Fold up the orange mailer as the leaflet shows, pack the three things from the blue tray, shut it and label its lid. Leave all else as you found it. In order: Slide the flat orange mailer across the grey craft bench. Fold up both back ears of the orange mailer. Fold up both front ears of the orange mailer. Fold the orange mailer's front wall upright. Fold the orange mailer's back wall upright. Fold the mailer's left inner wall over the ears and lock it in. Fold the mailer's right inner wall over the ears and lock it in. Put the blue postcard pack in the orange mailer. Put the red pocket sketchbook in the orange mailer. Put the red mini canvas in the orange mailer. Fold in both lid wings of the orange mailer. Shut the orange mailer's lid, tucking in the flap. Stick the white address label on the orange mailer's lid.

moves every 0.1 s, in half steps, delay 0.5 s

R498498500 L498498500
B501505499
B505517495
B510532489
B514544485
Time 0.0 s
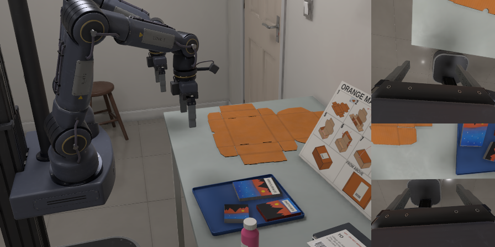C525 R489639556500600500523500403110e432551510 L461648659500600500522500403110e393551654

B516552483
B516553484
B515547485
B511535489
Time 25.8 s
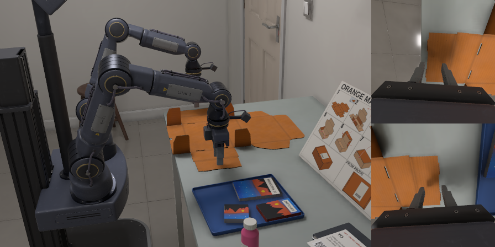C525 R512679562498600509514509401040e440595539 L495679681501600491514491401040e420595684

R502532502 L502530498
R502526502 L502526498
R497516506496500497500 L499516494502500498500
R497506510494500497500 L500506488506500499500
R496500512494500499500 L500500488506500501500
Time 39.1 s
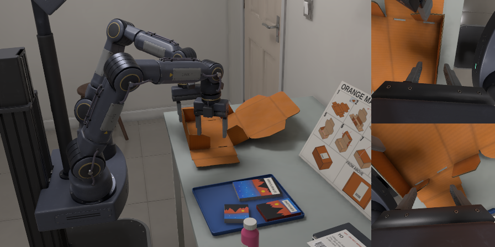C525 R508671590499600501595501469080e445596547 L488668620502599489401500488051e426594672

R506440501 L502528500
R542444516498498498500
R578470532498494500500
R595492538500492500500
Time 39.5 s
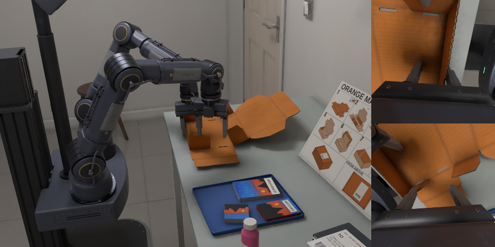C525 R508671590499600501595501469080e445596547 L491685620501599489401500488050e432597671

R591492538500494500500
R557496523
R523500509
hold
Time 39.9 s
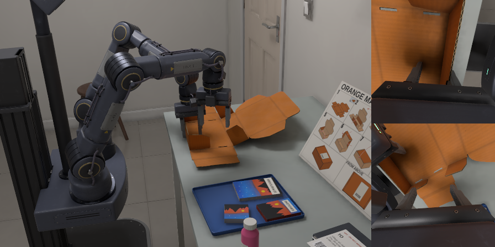C525 R513661592500600500595500470080e446596548 L491685620504599490401502488050e432597671

hold
hold
hold
hold
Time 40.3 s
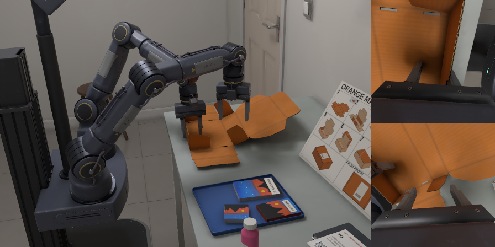C525 R528660599500600500596500473080e461606560 L491685620504599490401503488050e432597671

R502500500500498500500
hold
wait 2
R504518501500500500490
R508536501
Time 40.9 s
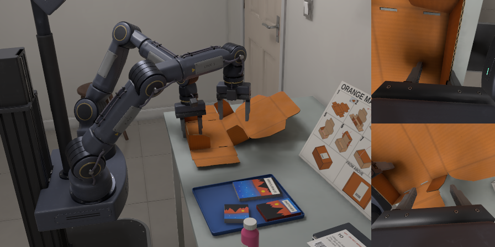C525 R528660599500600500596500473080e461606560 L491685620504599490401503488050e432597671

R510546501
R506542501
R488526498
R468508495
R458494496
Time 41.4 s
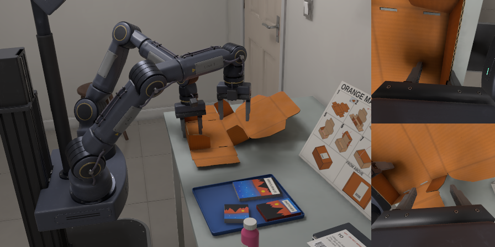C525 R529661599500600500597500474080e461606560 L491685620504599490401503488050e432597671

R454492497500496500500
R452496495500482502500
R451502489499466504500
R454508485499456504500
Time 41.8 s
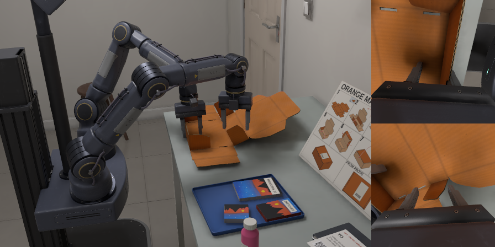C525 R529669599500600500597500474070e462607559 L491685620504599490401503488050e432597671

R454514485499456504500
R455522489499468504500
R460526496499480504500
R474528500499490504500
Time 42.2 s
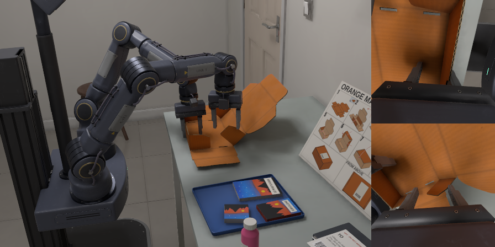C525 R520667598502600500598498479071e455601554 L491685620504599490401503488050e432597671

R488530498 L500524500
R492528499499498504500 L494506499
L490484499
L486454498
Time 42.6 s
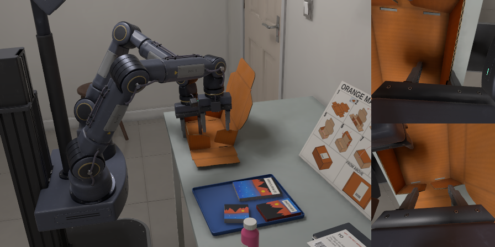C525 R511669595502600500600498507070e449597548 L491685620504599490401503488051e432597671

L486424498
L490416499
L495424507500496502500
L497442550497472504500
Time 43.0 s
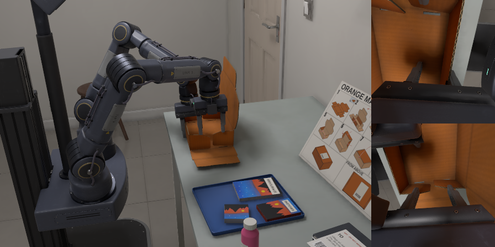C525 R508670595502600500599498511067e447597547 L491685620503599490401502488052e432597671

L498466597495448505500
L498480623495434507500
L499486627497432508500
L500494625499432508500
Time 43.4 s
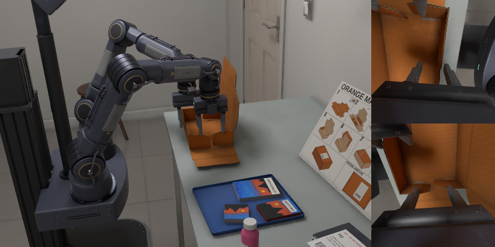C525 R508670595502600500599498511067e447597547 L489674620502599489401500488051e427595672

L500504625501430510500
L500510625502428510500
L500518623505428509500
L498532623507426509500
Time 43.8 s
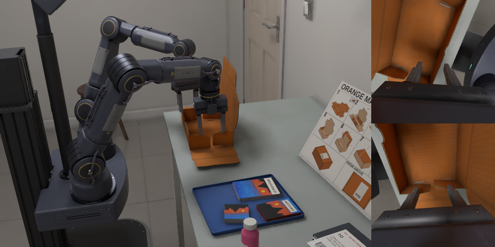C525 R508670595502600500599498512067e447597547 L488664633502599487407497464051e418592679

L495548618505426509500
L494558612505428507500
L493558604505432505500
L494538566503458505500
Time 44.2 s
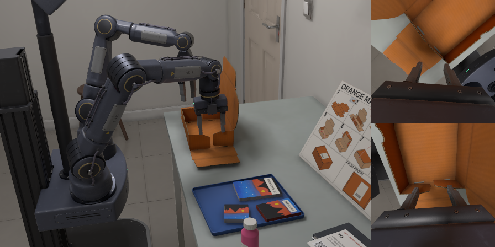C525 R508670595502600500599498512067e447597547 L488664663502599487442491419051e412592684

L496514524502484502500
hold
hold
L500498498
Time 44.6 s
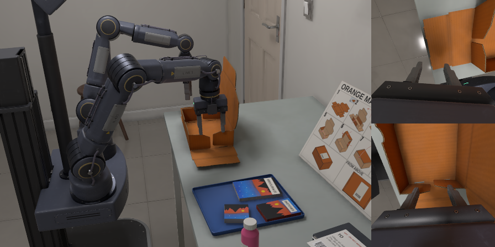C525 R508670595502600500599498512067e447597547 L488673689501600491493491401051e412593687

hold
L500508498502502498500
L500528498504502499500
L500536498506500501500
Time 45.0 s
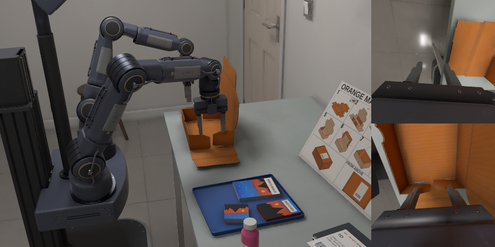C525 R508670595502600500599498512067e447597547 L487678697501600493513493401051e414594688

L500530500504500501500
L501516494
L502506486
L503498480494500497500
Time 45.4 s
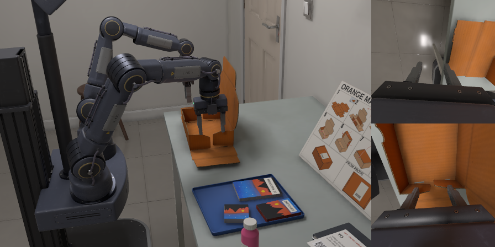C525 R508670595502600500599498512067e447597547 L487679697501600494512494401051e414594688

L503494482484500496500
L501492480473502492500
L502490474467502489500
L506474458459504480500
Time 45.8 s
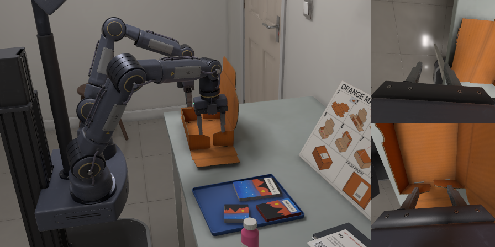C525 R508670595502600500599498512067e447597547 L488685697501600496512496401051e416595688

L511450439444506467500
L515434425441508459500
L518434420452510458500
L519442412466510459500
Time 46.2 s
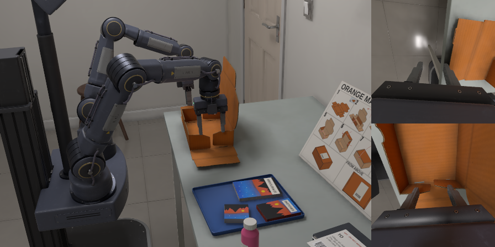C525 R508670595502600500599498512067e447597547 L488684695505599484511483402049e415595690

L517454410478508460500
L515470411488506472500
L513486409494504487500
L512502417499502496500
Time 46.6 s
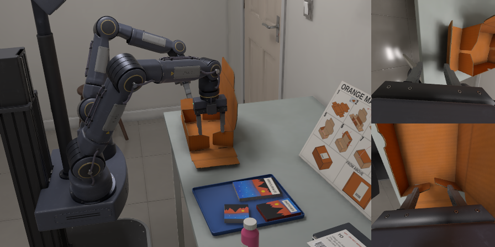C525 R508670595501600500599499512068e447597547 L490674683524583450499449414051e408594693

L515516440508498501500
L515522456518494503500
L508520461524490504500
L502514470528486504500
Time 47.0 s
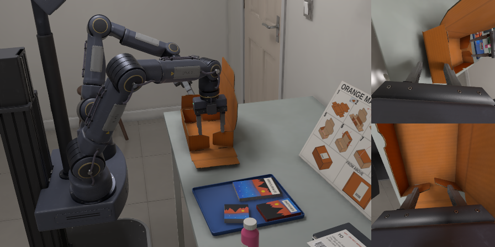C525 R508670595501600500599499512068e447597547 L494665665539567437481439423051e401593692

L499510482532484505500
L497508492534484503500
L497506495534486503500
L497508495532486505500
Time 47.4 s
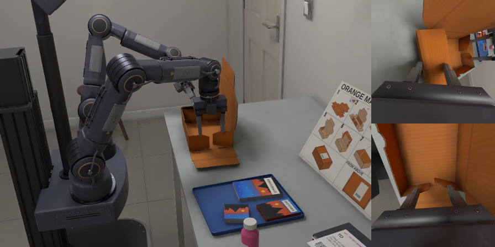C525 R508670595502600500599498512068e447597547 L497668653541572443483445418052e403592690

L496510497532484505500
L496510497534484505500
L496510497534484505500
L498516502528486502500
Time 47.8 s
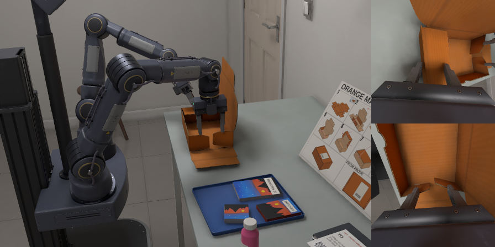C525 R508670595502600500599498512068e447597547 L497670649544583466494464407052e401590686

L501530506521490497500
L506536513514494488500
L515530518509498477500
L521518525507498469500
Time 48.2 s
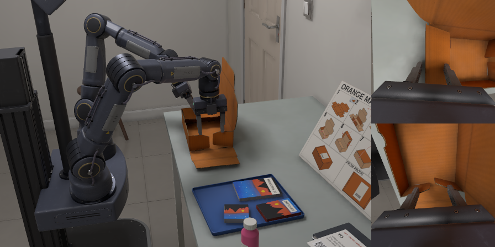C525 R508670595502600500599498512068e447597547 L496672649544589487504484401051e403589681

L522512526505498464500
L518516517502500472500e500496474
L511526508
L507528505
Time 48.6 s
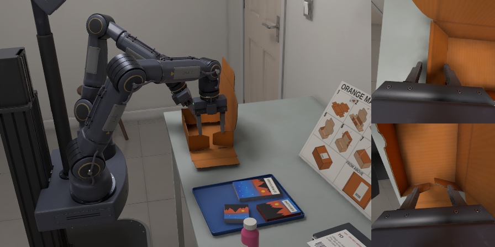C525 R508670595502600500599498512068e447597547 L497677650549587506512500401052e407588676

L503522507
hold
hold
hold
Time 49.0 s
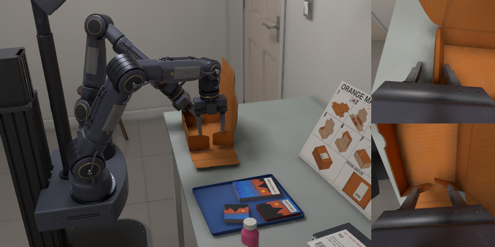C525 R508670595502600500599498512068e447597547 L501680653566574507511499401053e406587673

L507518509507498497460
L507520509507498497460
L509520509507498497460
hold
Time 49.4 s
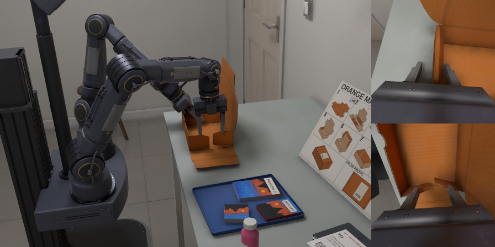C525 R508670595502600500599498512068e447597547 L501681653566575506511498401053e407587672

L508520511507498497460
L505524519510494499460
hold
hold
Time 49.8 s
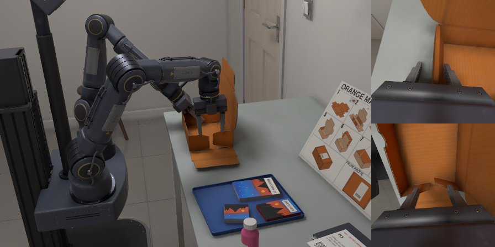C525 R508670595502600500599498512068e447597547 L501682653565576505511498401052e407588672

hold
L500512526
L498500526
L497500522
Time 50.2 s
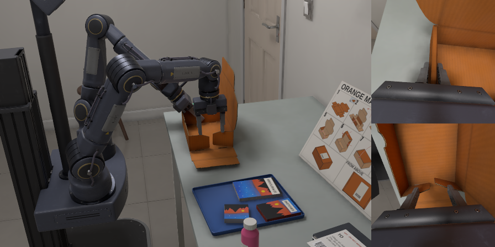C525 R508670595502600501599498512068e447597547 L501681651566575500508493401019e407588674

hold
L500500516
L500502516
L504514517505498497500
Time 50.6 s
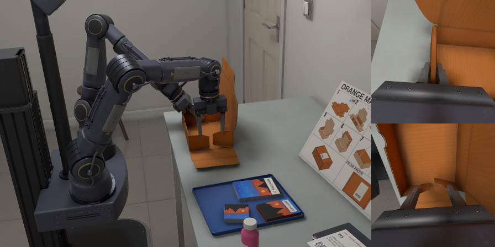C525 R508670595501600501599499512067e447597547 L501681651566575502508495400015e406588673

L506524515
L506526517
L506528517
L506526517
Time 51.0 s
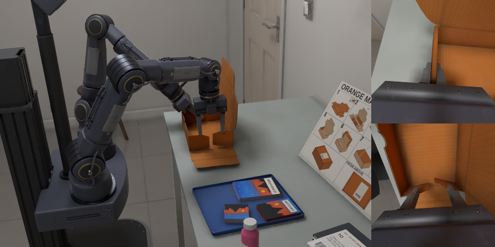C525 R508670596501600501599498512067e447597547 L501681652565576506511499401009e406588672

hold
L506526517
L506526515504498499513
L505526509
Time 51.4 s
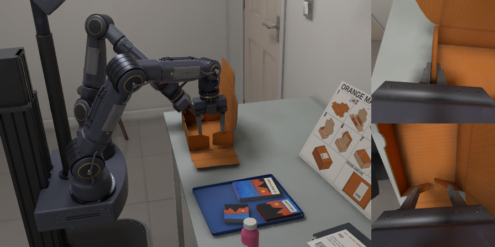C525 R508670596502600501599498512068e447597547 L501681652566575506511499401009e407587672

L506526503
L504526501
L506522501
hold
L506520501
L502510502
L500498502506500499500
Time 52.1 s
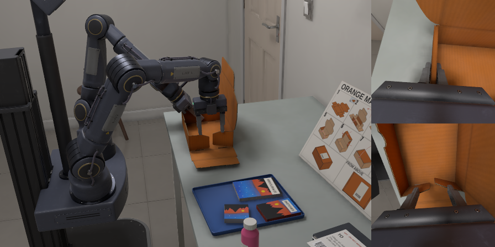C525 R508670596502600500599498512068e447597547 L501681652565575507511499401020e407587671

L498488502505500509500
L500478502504500517500e503504523
L500470500500498524500e508506527
L496468499497498534500
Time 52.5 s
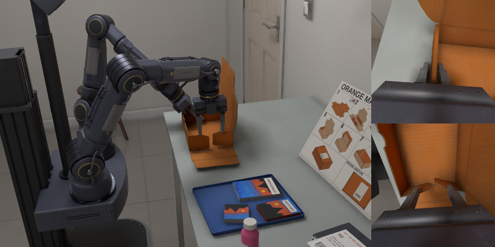C525 R508670596502600500599498512068e447597547 L501681652565576506512498401022e407588672

L492460497495500548500
L489454494492502555500
L487450494491502559500
L494458501492500553500
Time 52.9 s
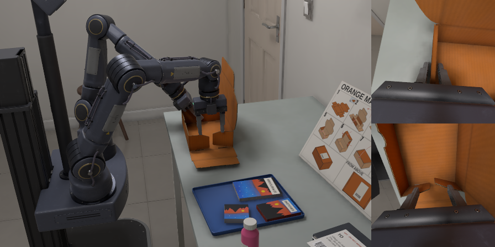C525 R508670596501600500599498512068e447597547 L500680652558581507511500401022e407588675

L508478517494500538500
L513502524497500520500
L508520517499500508500
L501528504
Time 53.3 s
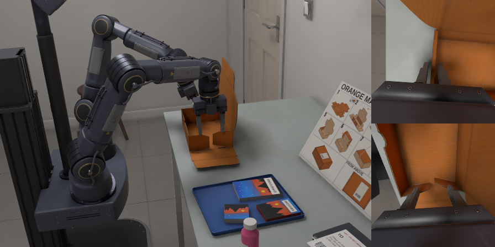C525 R508670596502600500599498512068e447597547 L499671652530595504511501401022e413590677

L500530500
L500532500
hold
hold
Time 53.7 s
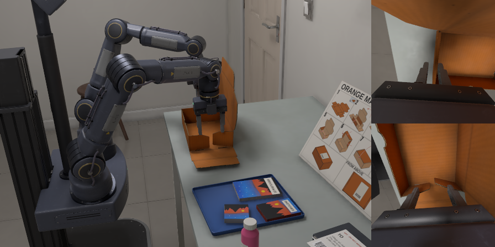C525 R508670596501600500599498512068e447597547 L500666655501600500511500401022e425594675

L500534500504500503500
L500538500
L500542500
L500544502
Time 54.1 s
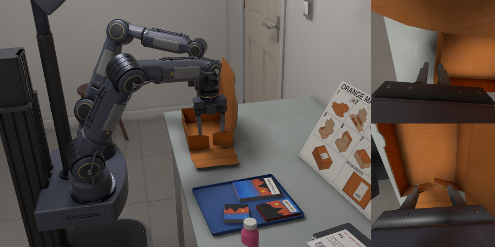C525 R508670596502600500599498512068e447597547 L500668655501600499511499401022e426595676

hold
hold
L500514500506500503514
L498488498506500501500
L490482486505500493500
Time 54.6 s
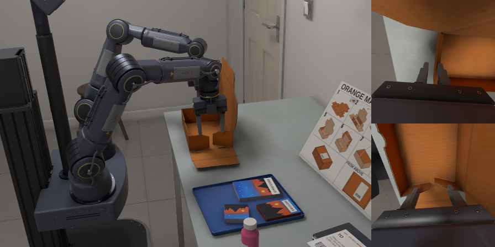C525 R508670596502600500599498512068e447597547 L500669655501600498511498401022e426595676

L481488475505500482500
L489512480507500465500
L503532492508498449500
L510540501507500440500
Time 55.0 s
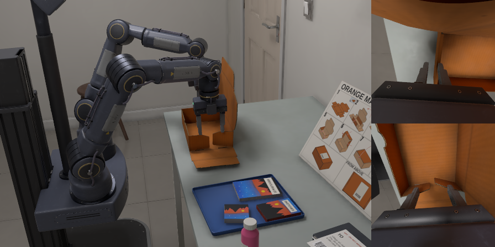C525 R508670596501600500599499512068e447597547 L500668655500600498511498401022e426595676

L510540501507500440500
L508532499506500448500
L507528497504500456500e477490478
L504524499504500462500e487488462
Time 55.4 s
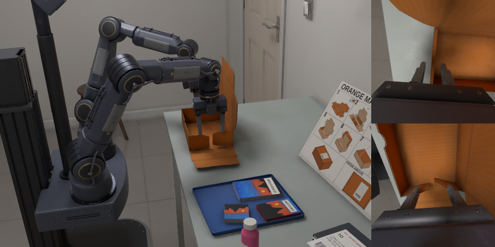C525 R508670596501600500599499512068e447597547 L498669652518598503511501401036e418592676

L501520496502502476500e495492465
L500516498
L502510500
hold
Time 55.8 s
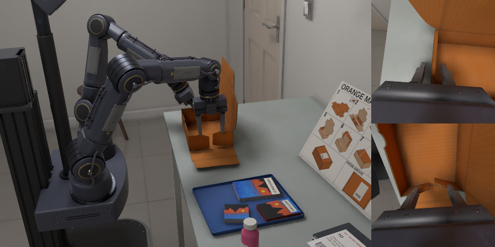C525 R508670596501600500599499512068e447597547 L500676652555583507512501401036e407589677

L500504500
hold
hold
L500502500502500498495
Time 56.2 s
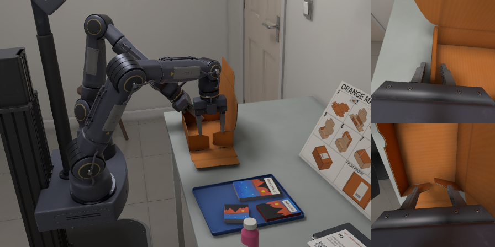C525 R508670596501600500599499512068e447597547 L501680652566575507511500401036e406587671

hold
hold
L500502500500498498500
L502500502500498498495
